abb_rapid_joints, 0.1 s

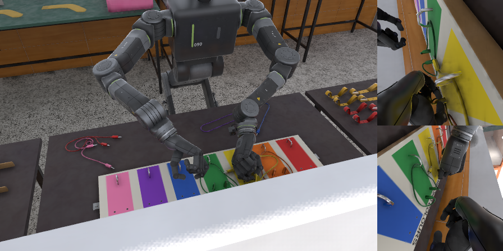R joints 83 42 -69 68 90 -40 -77, 737 -254 86, 69 -15 -71, 22 98 0, 13, tips 18 27 106, 18 67 108, 7 44 74, -10 40 66, -22 39 59. L joints 84 4 -90 59 19 -41 2, 742 -42 32, 75 36 -55, -42 91 1, 0, tips 16 -36 106, 18 -56 109, 7 -45 63, -10 -43 56, -22 -42 51. Torso joints 191. Base. Camera 1251 -389 748, -74 19 -65, 26 96 -1
T_ROB_R: MoveAbsJ [82.5,41.9,-69.3,67.7,89.8,-39.9,-76.7], vmax, fine, tool0;
T_ROB_R: g_MoveTo 12.8;
T_ROB_R: Set_thumb [17.9,27.5,106.1];
T_ROB_R: Set_index [17.5,66.6,107.6];
T_ROB_R: Set_middle [6.5,43.8,74.1];
T_ROB_R: Set_ring [-10.0,40.0,66.0];
T_ROB_R: Set_little [-21.6,39.3,59.4];
T_ROB_L: MoveAbsJ [84.2,3.6,-89.7,58.6,19.5,-41.1,1.5], vmax, fine, tool0;
T_ROB_L: g_MoveTo 0.1;
T_ROB_L: Set_thumb [16.3,-35.5,106.4];
T_ROB_L: Set_index [18.3,-56.3,109.3];
T_ROB_L: Set_middle [6.5,-45.1,62.8];
T_ROB_L: Set_ring [-9.9,-42.9,56.0];
T_ROB_L: Set_little [-21.9,-41.5,51.2];
Set_torso [191.3];
Set_base [0.0,0.0,0.0];

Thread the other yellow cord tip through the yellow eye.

T_ROB_R: g_MoveTo 12.5;
T_ROB_R: Set_thumb [17.9,27.3,106.2];
T_ROB_R: Set_index [17.5,66.7,107.6];
T_ROB_R: Set_middle [6.5,43.8,74.3];
T_ROB_R: Set_ring [-10.0,39.9,66.0];
T_ROB_R: Set_little [-21.4,39.3,58.9];
T_ROB_L: MoveAbsJ [84.2,3.6,-89.7,58.7,19.3,-41.2,1.6], vmax, fine, tool0;
T_ROB_L: g_MoveTo 3.4;
T_ROB_L: Set_thumb [16.3,-32.5,106.4];
T_ROB_L: Set_index [18.3,-58.3,109.3];
T_ROB_L: Set_middle [6.5,-45.1,62.7];
T_ROB_L: Set_ring [-10.0,-43.0,55.6];
T_ROB_L: Set_little [-21.2,-40.7,51.4];
Set_base [0.0,-0.1,0.0];
